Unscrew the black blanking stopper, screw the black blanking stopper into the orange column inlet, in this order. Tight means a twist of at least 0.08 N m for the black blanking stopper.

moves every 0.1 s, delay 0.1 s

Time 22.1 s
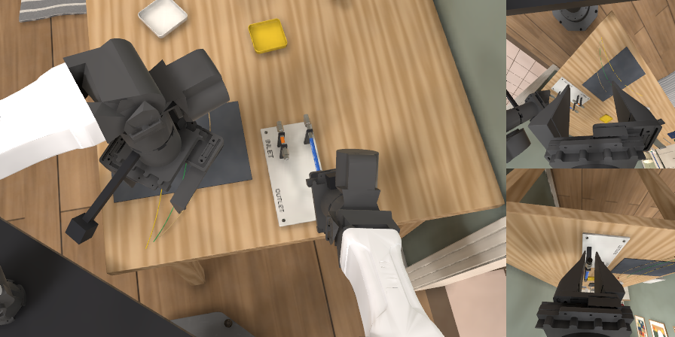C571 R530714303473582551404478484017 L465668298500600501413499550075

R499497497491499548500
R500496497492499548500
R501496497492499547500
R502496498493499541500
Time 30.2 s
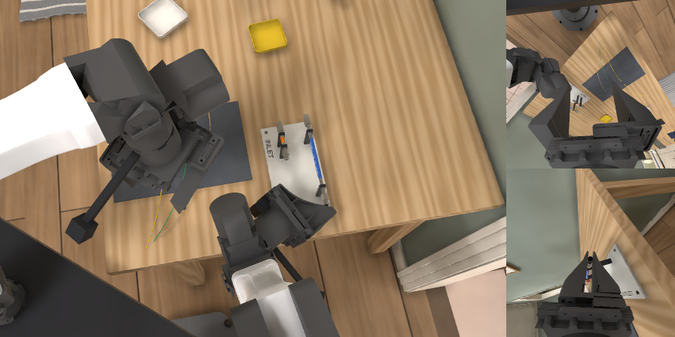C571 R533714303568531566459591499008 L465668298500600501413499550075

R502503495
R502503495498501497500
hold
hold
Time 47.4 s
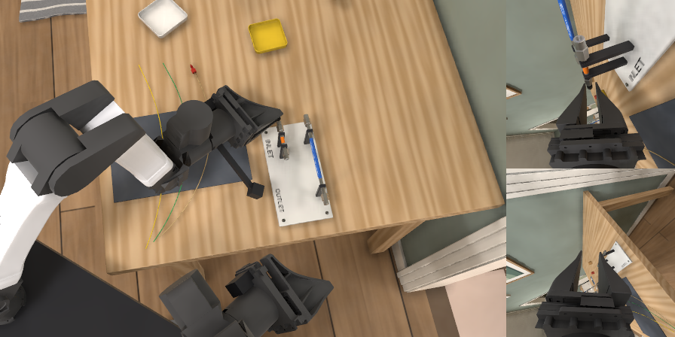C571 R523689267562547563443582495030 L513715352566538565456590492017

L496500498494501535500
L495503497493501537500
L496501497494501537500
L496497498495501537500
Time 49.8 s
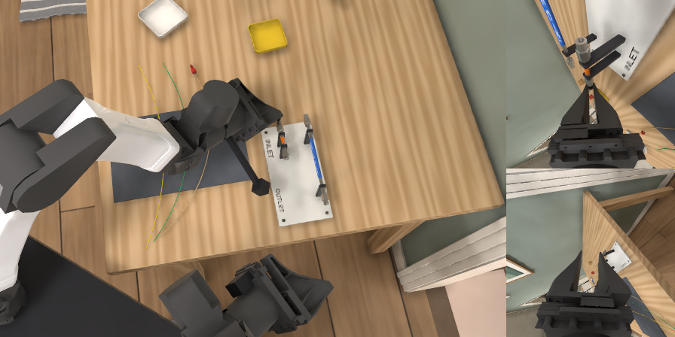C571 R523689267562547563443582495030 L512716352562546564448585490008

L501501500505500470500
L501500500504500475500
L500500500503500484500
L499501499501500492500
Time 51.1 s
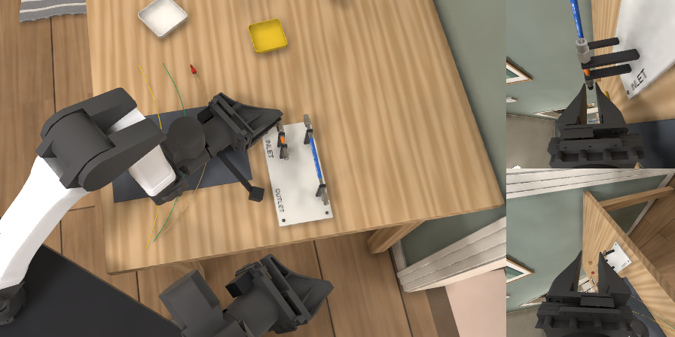C571 R523689267562547563443582495030 L513716352573513567485599497017

L499497500497500521500
L500494500496500529500
L500494499495501533500
L499496498494501535500
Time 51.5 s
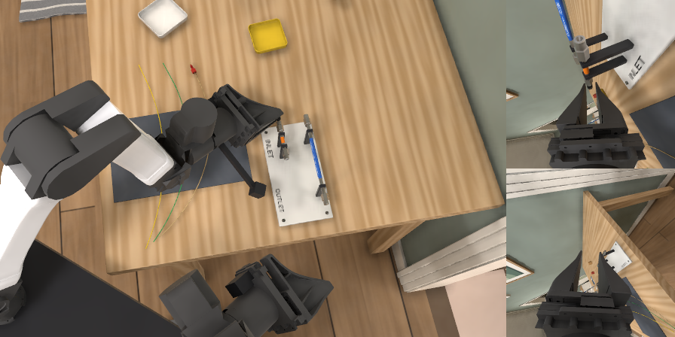C571 R523689267562547563443582495030 L513716352563543565451586491017

L497499498494501535500
L495502497494501536500
L495501497494501537500
L496497498495501536500
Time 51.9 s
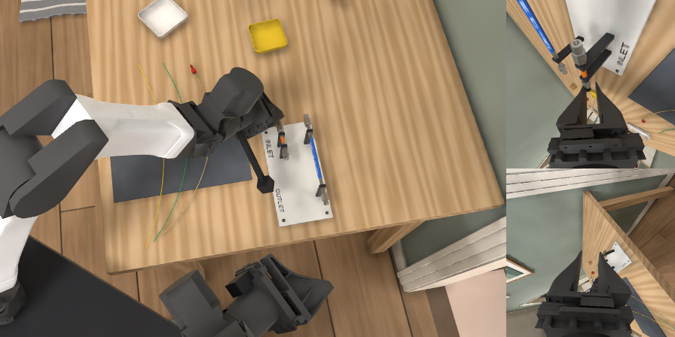C571 R523689267562547563443582495030 L511717351535573559416552486017

L496497499495501533500
L496499498496501528500
L496501498496500521500
L497501498498500514500
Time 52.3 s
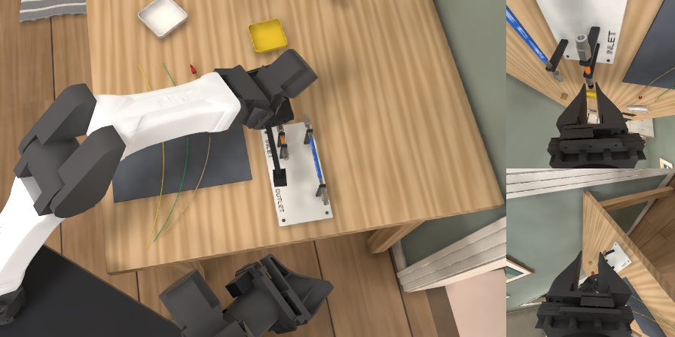C571 R523689267562547563443582495030 L510715351505584554403516484017

L498501499499500508483
L499501499
hold
hold
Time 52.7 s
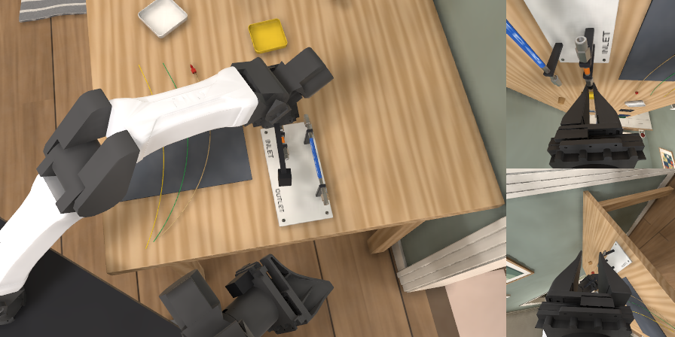C571 R523689267562547563443582495030 L510715351500585553402510484008

L499501500500500498500
L501498501501500491500
L503498500502500483500
L503499501503500475500
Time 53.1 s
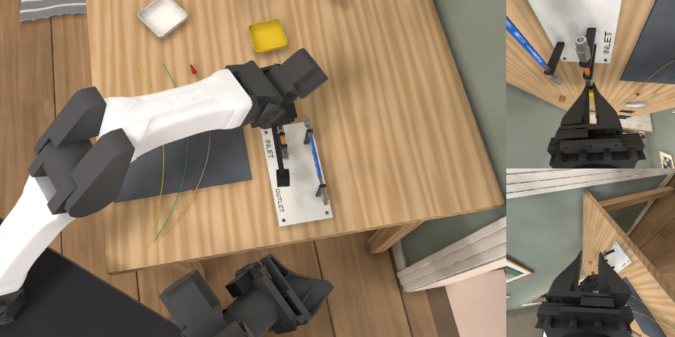C571 R523689267562547563443582495030 L510715352509583555404521484008

L503498501505499470500
L503498501505499468500
L503500500505499468500
L502504500505500469500
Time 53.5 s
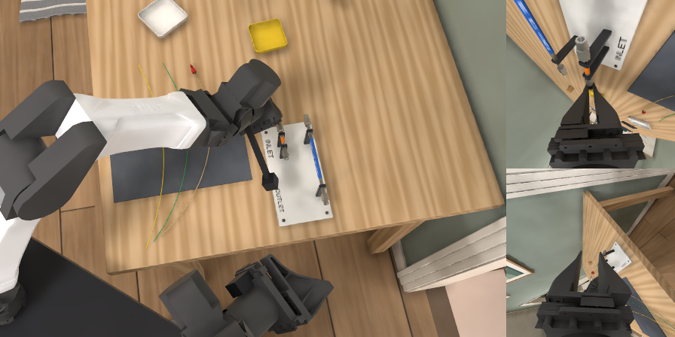C571 R523689267562547563443582495030 L511716352541569560421560485008

L501505499505500470500
L501504499505499470500
L501504500505499469500
L501503500505499468500
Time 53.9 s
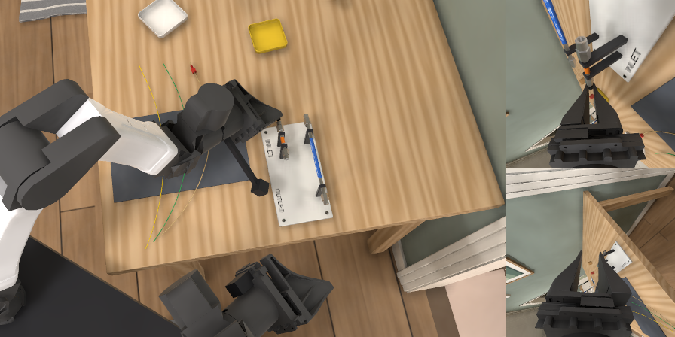C571 R523689267562547563443582495030 L512716352564541565453588491008

L500502500504500471500
L500501500504500476500
L500501500503500484500
hold
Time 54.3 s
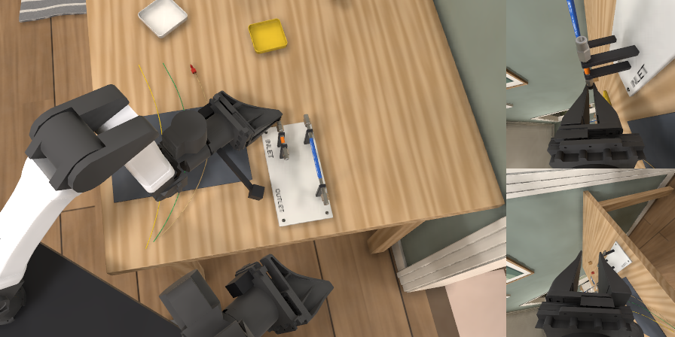C571 R523689267562547563443582495030 L513716353573514567485599496008

hold
hold
L498502500500501499510
L498502500500501499509
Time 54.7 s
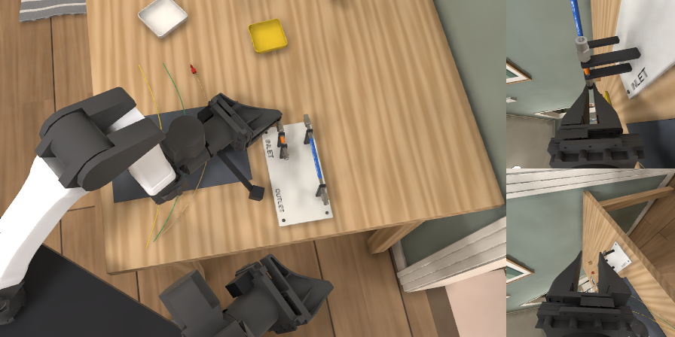C571 R523689267562547563443582495030 L513716353573512567487599497018

hold
L500501499
L500500499499500504500
L499499499498500512500
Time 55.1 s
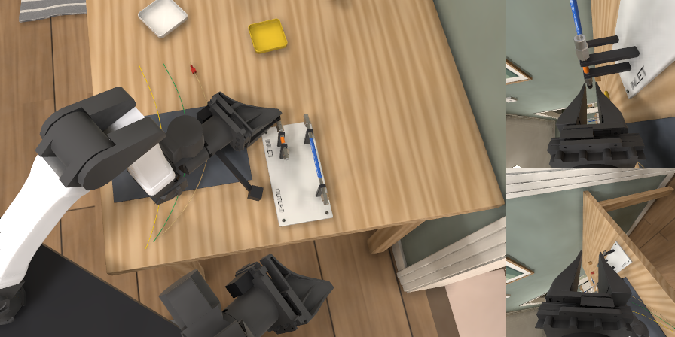C571 R523689267562547563443582495030 L513716352573513567485599496017

L500496499497500521500
L501494499496500529500
L500495498495501533500
L498496498494501535500
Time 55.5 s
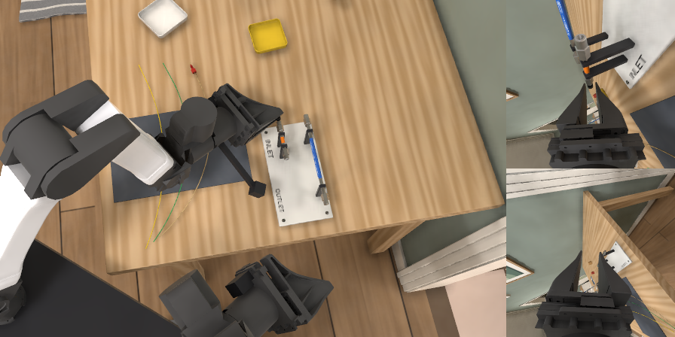C571 R523689267562547563443582495030 L513716352563542565451587491017

L496499498494501536500
L495501497494501537500
L496500497494501537500
L496497498495501536500
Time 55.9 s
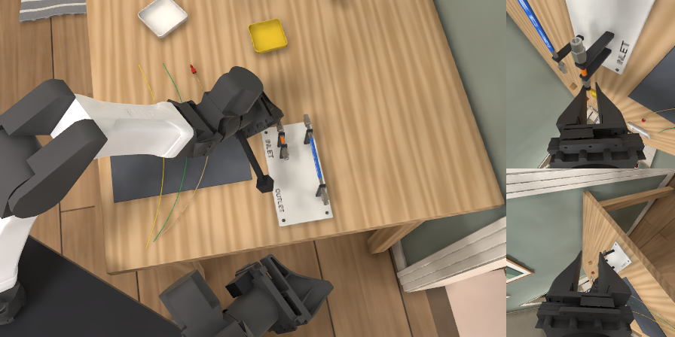C571 R523689267562547563443582495030 L511717351534573559415551486017

L496497498495501532500
L496499498495501528500
L496500498496500521500
L497501498498500514500
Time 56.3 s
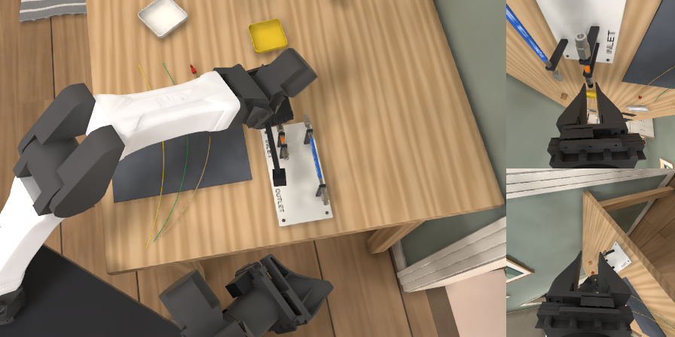C571 R523689267562547563443582495030 L510715351505584554402516484017

L497501498499500508483
hold
hold
hold
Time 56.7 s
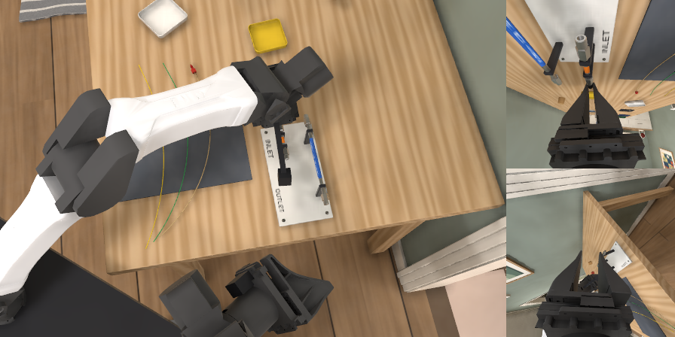C571 R523689267562547563443582495030 L510715351500585553402510484008

L499501500500500498500
L500499501501500491500
L503499501502500483500
L503500501504499475500
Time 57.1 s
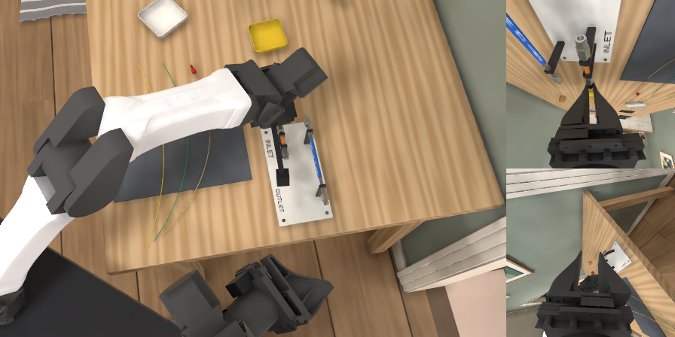C571 R523689267562547563443582495030 L510715352509583555404521484008

L504499501505499470500
L504499501505499468500
L503501501505500468500
L502504501505499468500
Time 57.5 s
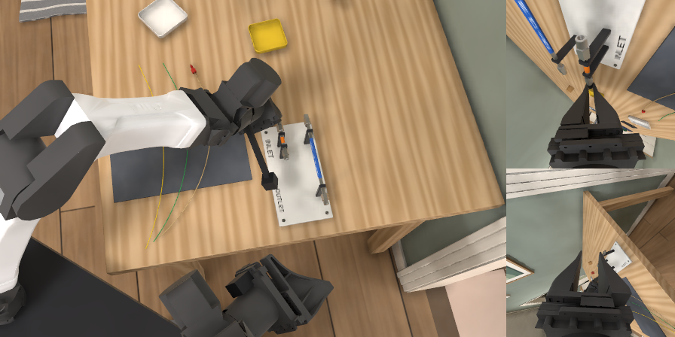C571 R523689267562547563443582495030 L511716352541569560421559486008

L501506500505499469500
L501505500505499469500
L501504500505499469500
L501503500505499469500
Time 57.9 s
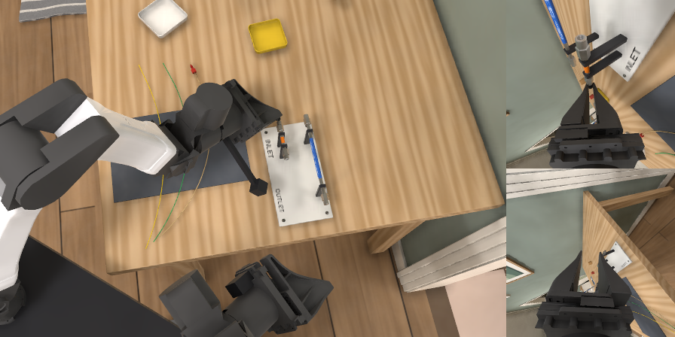C571 R523689267562547563443582495030 L512716352565541564453588491008

L502502500505499471500
L502501500504499475500
L501501500502500483500
hold
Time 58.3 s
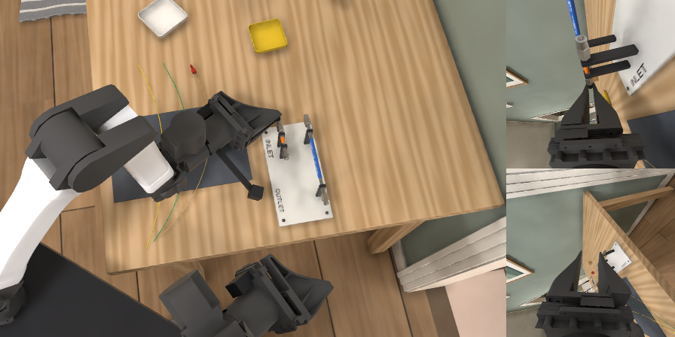C571 R523689267562547563443582495030 L512716353573514567485599496008

L501501499500500498500
hold
L499501501
L499501501500500499510
L500501499500500499509
hold
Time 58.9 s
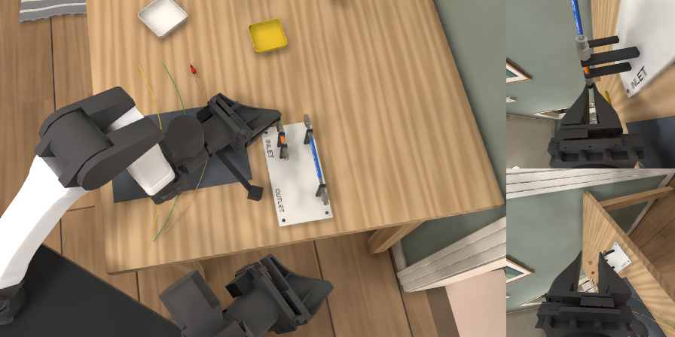C571 R523689267562547563443582495030 L513716352574512567487599496018

hold
L500501500499500504500
L501499498498500512500
L500497498497500522500
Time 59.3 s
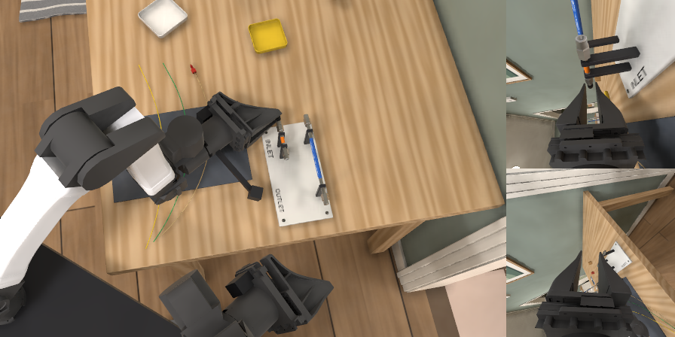C571 R523689267562547563443582495030 L513717352573515566483599496017

L501494498496501529500
L500494499495501533500
L498496499495501535500
L496499498495501536500
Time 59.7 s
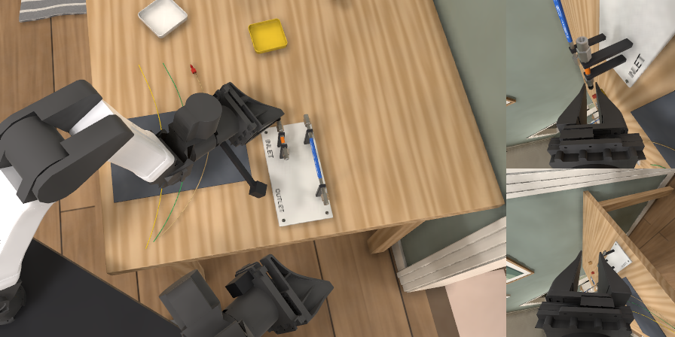C571 R523689267562547563443582495030 L513716352561547564446583490017

L495502497494501536500
L495501497494500537500
L496497499494500536500
L497497499495501533500
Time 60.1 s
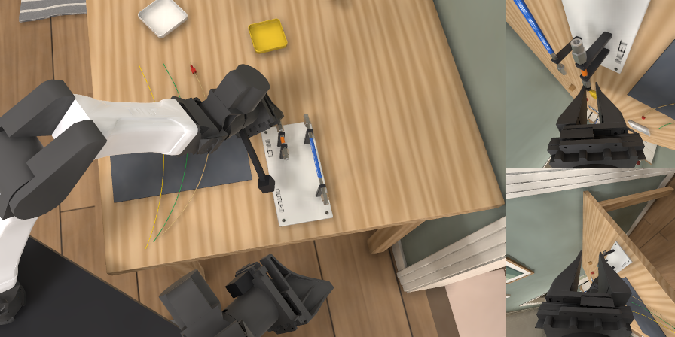C571 R523689267562547563443582495030 L511716351530576558413546485017

L496499498496501528500
L495501497496501521500
L497501498497500514500
L498501499499500508483
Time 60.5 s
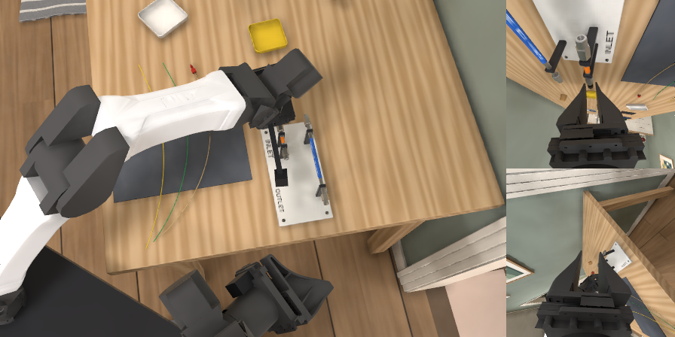C571 R523689267562547563443582495030 L510715351503585553402514484017

L500501499
hold
hold
L499501499500500498500
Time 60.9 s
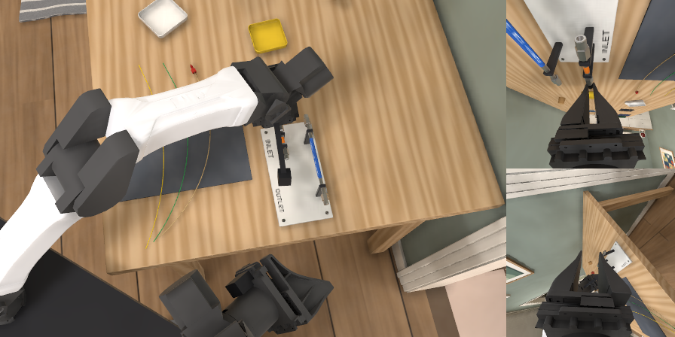C571 R523689267562547563443582495030 L510715351500584553402510484008

L500499501501499491500
L503499499502499483500
L503499499503499475500
L504499499504500470500
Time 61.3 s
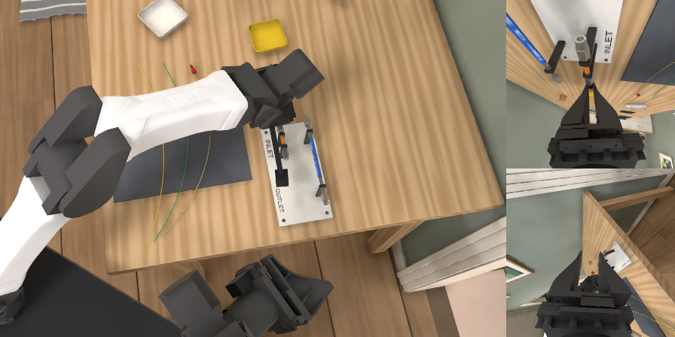C571 R523689267562547563443582495030 L510715352512582556405525483008

L504499499505500468500
L504501499505500467500
L502505499504500468500
L502506498504500469500
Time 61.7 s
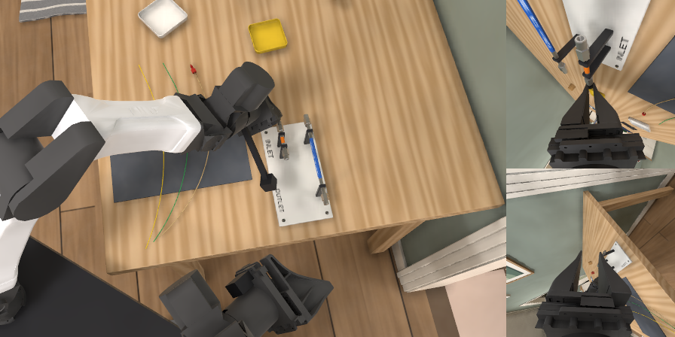C571 R523689267562547563443582495030 L511716352544566561424564486008

L502505498504499470500
L501504498504499469500
L501503498505500469500
L501502498505500471500
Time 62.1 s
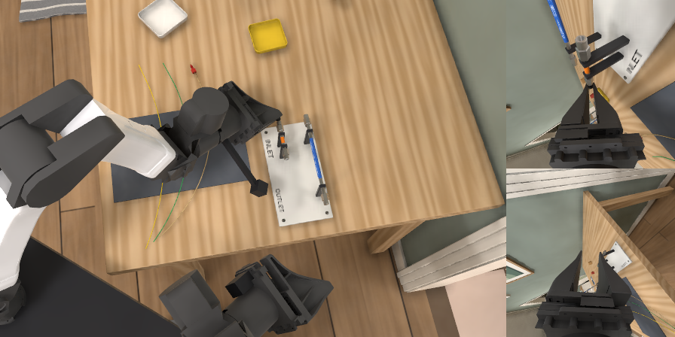C571 R523689267562547563443582495030 L512716352566537565458590491008

L501501499504501475500
L501501498502501483500
hold
hold
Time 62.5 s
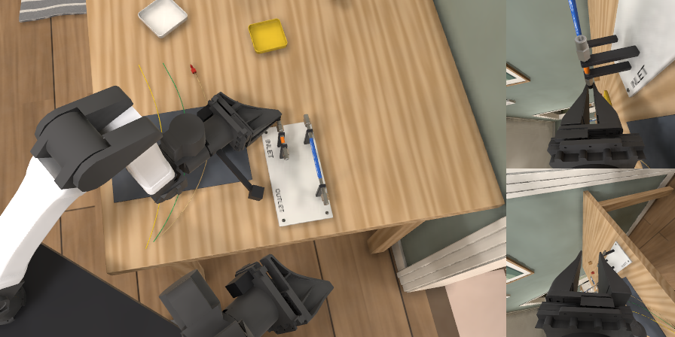C571 R523689267562547563443582495030 L513716352573513567486599496008

hold
L499502498500501499510
L499502498500501499509
hold
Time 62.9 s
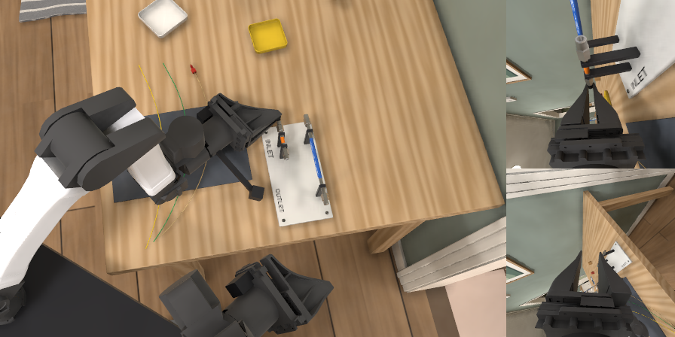C571 R523689267562547563443582495030 L512716353573512567487599497018

hold
L501500497499501504500
L501498496498501512500
L500496498497501521500
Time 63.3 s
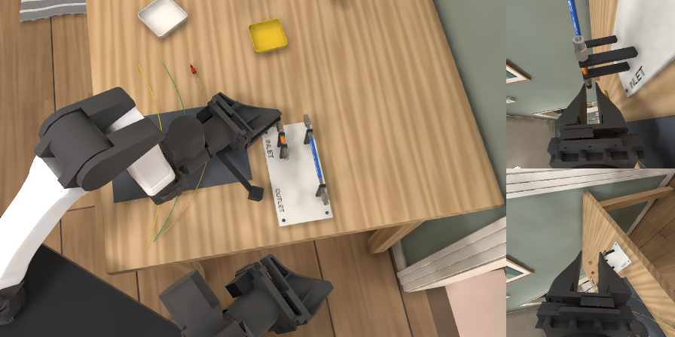C571 R523689267562547563443582495030 L513717352572518567480598495017

L501494498496501529500
L500494498495501533500
L499496498494501535500
L497498498494501536500
